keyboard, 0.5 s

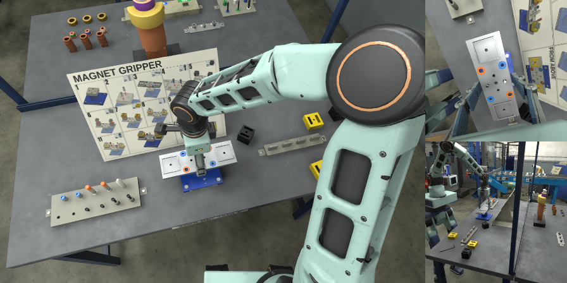R -46 725 318, -1 100 0, -23 0 97, 81. Base. Camera 824, 0 89 46, 100 0 0

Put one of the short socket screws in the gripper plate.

> a2 r16 s1 e1 z6
